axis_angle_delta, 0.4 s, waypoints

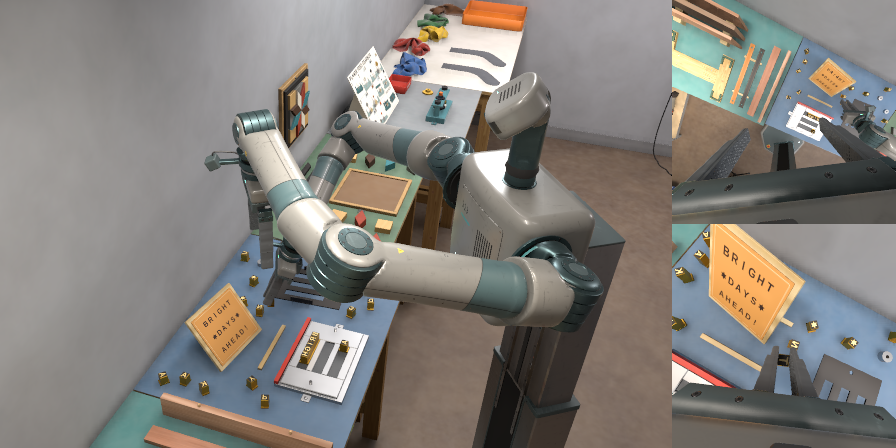R 505 -444 87, 36 -8 -93, -21 -98 1, 19. L 569 -103 544, 0 0 -100, 0 -100 0, 128. Base. Camera 729 989 1359, -23 -79 -57, -96 26 3

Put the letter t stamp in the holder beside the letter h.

right position: -3.6 13.7 -0.5; rotation: 0.01 0.00 1.00 42.5; gripper: 0.0
left position: 0.0 0.0 0.0; rotation: -0.80 -0.60 -0.01 0.1
base: 0.0 0.0 0.0
